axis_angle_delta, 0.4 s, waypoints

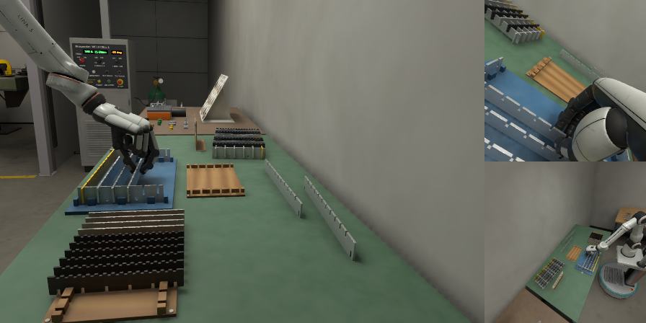R 541 165 52, 10 0 -100, 98 -19 9, 6, tips 21 53 176, 34 80 178, 9 81 178, -14 61 79, -31 59 72. Base. Camera 482 -863 344, 33 91 -26, 94 -34 2

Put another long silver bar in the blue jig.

position: 0.0 0.0 0.9; gripper: 1.1; thumb: 0.0 -0.3 0.0; index: 0.0 0.0 0.0; middle: 0.0 0.0 0.0; ring: 0.1 0.0 0.0; little: -0.1 0.0 0.0
base: 0.0 0.0 0.0
